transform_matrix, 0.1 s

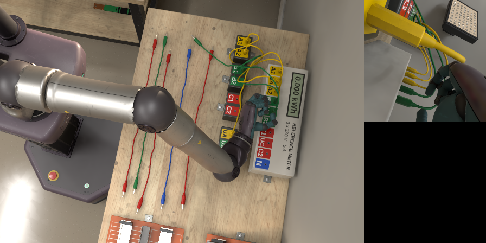R 691 184 142, 77 60 -20, -59 80 11, 14, tips 18 26 107, 17 66 108, 7 44 69, -10 40 61, -22 40 55. Base. Camera 540 -175 1435, -7 19 -98, 96 28 -2
matrix: -0.227 -0.591 0.774 0.691 -0.035 0.799 0.600 0.184 -0.973 0.109 -0.202 0.142; gripper: 0.014; thumb: 0.018 0.026 0.107; index: 0.017 0.066 0.108; middle: 0.007 0.044 0.069; ring: -0.010 0.040 0.061; little: -0.022 0.040 0.055
base: 0.000 0.000 0.000

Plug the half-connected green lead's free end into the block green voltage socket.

matrix: -0.401 -0.288 0.870 0.659 0.215 0.893 0.395 0.184 -0.891 0.345 -0.296 0.184; gripper: 0.011; thumb: 0.018 0.028 0.106; index: 0.017 0.065 0.108; middle: 0.006 0.044 0.073; ring: -0.010 0.040 0.063; little: -0.021 0.039 0.058
